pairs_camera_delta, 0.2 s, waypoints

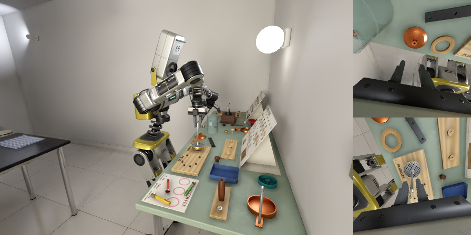R 132 51 1091, 5 97 26, 90 7 -44, 20. L 186 21 1344, -38 84 40, -38 25 -89, 37. Base. Camera 1314, -5 -97 -26

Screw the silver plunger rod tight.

R: position x=+0 y=+1 z=+0 rotation rx=-1.3 ry=-28.5 rz=-7.6 | L: position x=+0 y=+0 z=+0 | base forward=+0 left=+0 turn_left=+0.0
